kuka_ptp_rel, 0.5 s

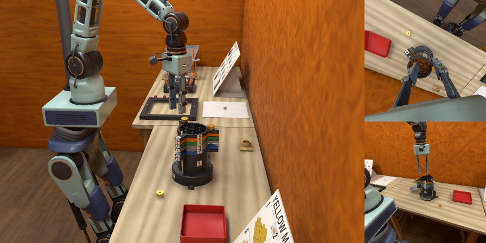R joints 20 9 -1 117 0 53 119, 397 -145 281, 0 -1 -100, -64 77 -1, 44. Torso joints 418. Base. Camera 505 -1315 718, -7 92 -39, 100 7 -1

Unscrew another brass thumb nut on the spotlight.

PTP_REL {A1 -6.67, A2 3.22, A3 0.92, A4 1.66, A5 -0.47, A6 -4.79, A7 22.11}
